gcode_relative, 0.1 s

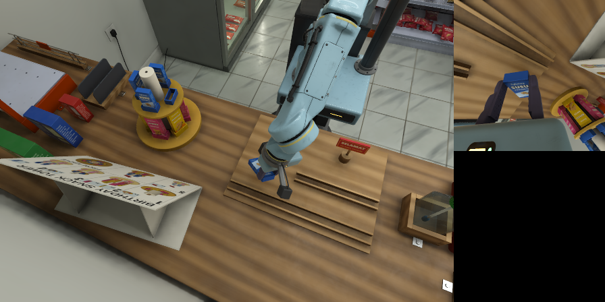R 613 -27 960, 21 -22 -95, 67 -67 31, 38. Base. Camera 887 39 1604, -42 -25 -87, -40 92 -7

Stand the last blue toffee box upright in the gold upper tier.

G91 G1 X-0.3 Y-7.5 Z2.6 A2.4 B-1.3 C-3.2 S29.1
